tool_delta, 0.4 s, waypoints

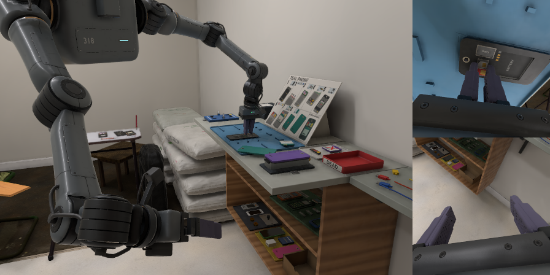R -34 352 523, 59 52 61, 81 -37 -46, 94. L 186 381 1378, -7 98 21, -96 -1 -28, 15. Base. Camera 412, -1 28 96, 100 3 0

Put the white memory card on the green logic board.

R500500500 L500500506500500500498 B500500500
